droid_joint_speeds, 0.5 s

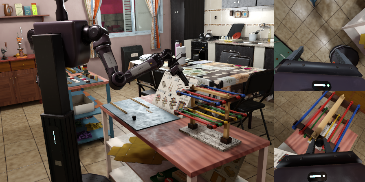R joints -18 24 50 106 12 -88 33, 247 -712 323, -7 -60 -79, -99 -2 11, 27. L joints -2 -2 39 104 -4 -92 -35, 386 462 180, 13 9 -99, 0 -100 -9, 110. Torso joints 858. Base. Camera -1305 -993 725, 89 35 -27, 35 -93 -5

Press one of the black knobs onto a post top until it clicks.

[0.40, 0.29, 0.44, -0.63, -0.21, 0.11, -0.36, 1.00, 0.00, 0.00, 0.00, 0.00, 0.00, 0.00, 0.00, 0.00, 0.000, 0.000, 0.000, 0.000]
